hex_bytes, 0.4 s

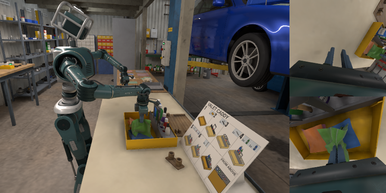R -2 470 964, -3 98 21, 17 22 -96, 3. L -141 454 1511, 22 87 -45, 34 -50 -80, 22. Base. Camera 588, 1 31 95, 100 -4 0

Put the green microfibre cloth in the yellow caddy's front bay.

8078ED8849078097FDFFF800800800800800800CC2800800800
